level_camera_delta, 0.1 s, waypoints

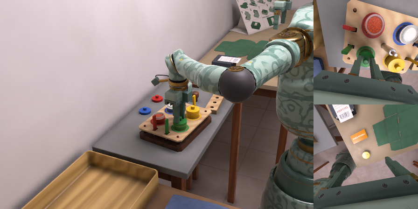R 601 481 1704, 0 100 0, 57 -1 82, 110. L 48 613 1038, 0 100 0, 57 0 82, 25. Base. Camera 705, -3 47 88, 100 5 0

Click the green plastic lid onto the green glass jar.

R499501500501500501500 L500483502500500502500 B500500500
